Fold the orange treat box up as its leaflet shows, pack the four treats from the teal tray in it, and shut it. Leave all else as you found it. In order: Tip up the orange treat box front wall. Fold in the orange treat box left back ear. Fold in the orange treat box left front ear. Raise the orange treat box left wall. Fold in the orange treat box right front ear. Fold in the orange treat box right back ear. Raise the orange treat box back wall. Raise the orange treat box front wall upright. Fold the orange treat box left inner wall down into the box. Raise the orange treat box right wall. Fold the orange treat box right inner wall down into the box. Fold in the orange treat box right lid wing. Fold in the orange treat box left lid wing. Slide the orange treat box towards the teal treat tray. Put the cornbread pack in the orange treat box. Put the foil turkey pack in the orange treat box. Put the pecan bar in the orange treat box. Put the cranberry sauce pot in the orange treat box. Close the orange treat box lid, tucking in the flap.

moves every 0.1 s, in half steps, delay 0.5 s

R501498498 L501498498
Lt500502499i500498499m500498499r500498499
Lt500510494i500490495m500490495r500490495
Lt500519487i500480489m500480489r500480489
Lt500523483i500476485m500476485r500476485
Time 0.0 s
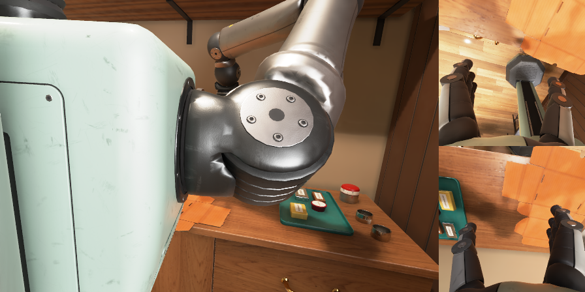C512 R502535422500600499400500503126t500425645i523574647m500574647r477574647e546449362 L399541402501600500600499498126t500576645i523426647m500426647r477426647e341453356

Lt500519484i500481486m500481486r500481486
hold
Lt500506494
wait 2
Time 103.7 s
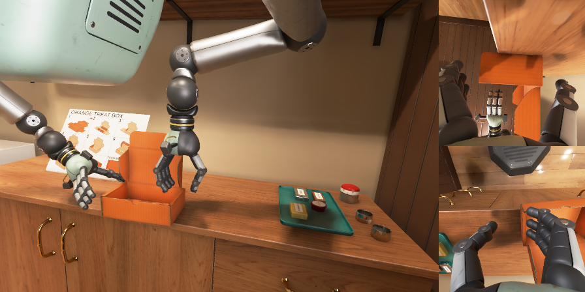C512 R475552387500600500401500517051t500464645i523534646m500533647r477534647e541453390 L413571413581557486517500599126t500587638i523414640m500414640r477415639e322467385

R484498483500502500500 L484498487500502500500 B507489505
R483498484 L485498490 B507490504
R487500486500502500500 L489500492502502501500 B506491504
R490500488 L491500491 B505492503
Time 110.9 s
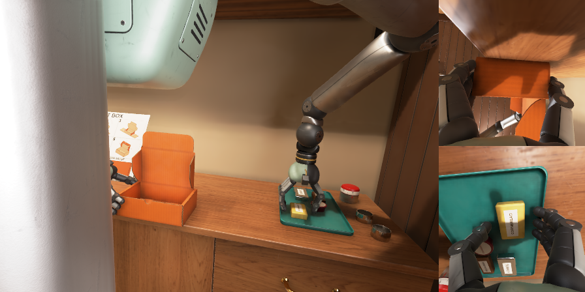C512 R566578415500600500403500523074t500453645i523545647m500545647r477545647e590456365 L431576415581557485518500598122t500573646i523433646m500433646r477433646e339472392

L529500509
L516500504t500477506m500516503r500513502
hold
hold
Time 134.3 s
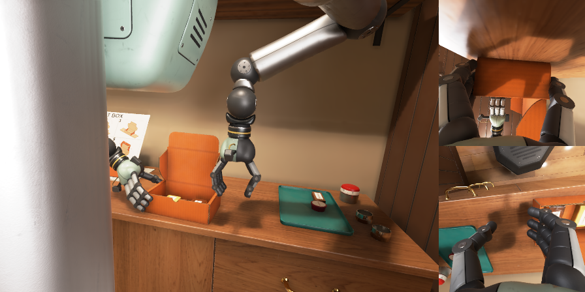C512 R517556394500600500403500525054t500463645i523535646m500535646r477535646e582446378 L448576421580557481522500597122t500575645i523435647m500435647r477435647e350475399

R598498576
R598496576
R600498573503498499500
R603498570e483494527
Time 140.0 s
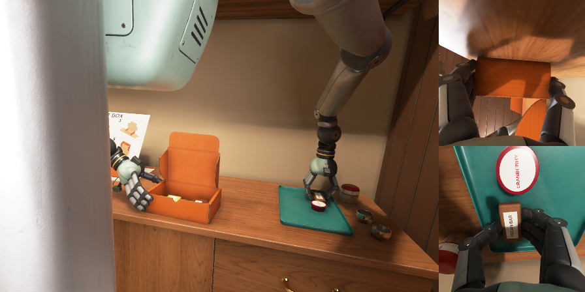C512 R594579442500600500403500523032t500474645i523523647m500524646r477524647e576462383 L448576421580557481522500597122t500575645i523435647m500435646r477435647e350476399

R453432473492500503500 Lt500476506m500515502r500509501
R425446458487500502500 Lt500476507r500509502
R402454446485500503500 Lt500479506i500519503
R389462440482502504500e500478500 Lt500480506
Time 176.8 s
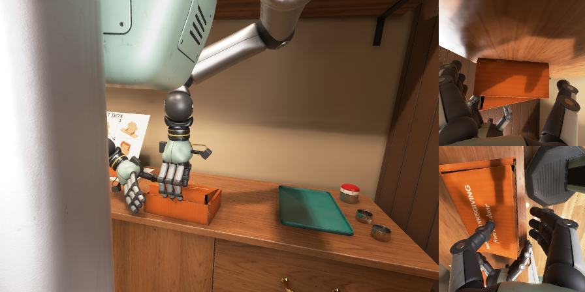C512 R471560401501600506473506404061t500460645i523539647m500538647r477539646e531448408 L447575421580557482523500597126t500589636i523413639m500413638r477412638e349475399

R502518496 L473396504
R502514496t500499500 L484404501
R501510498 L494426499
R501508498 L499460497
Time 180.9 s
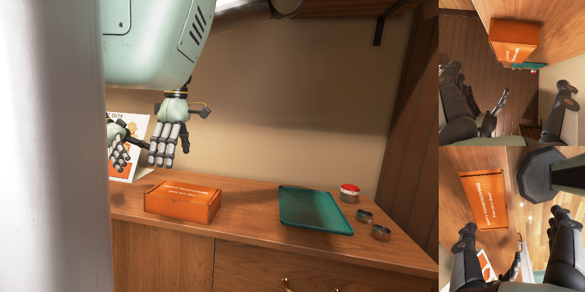C512 R469533394500600500473500404126t500425645i523574647m500574647r477574647e534430406 L436546424580557482523500597126t500589636i523413639m500413638r477412638e334457392

hold
hold
hold
hold
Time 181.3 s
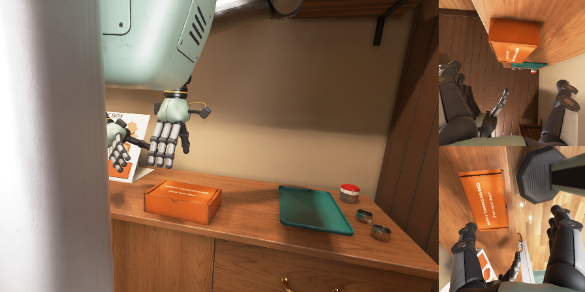C512 R469533394500600500473500404126t500425645i523574647m500574647r477574647e534430406 L436546424580557482523500597126t500589636i523413639m500413638r477412638e334457392

done
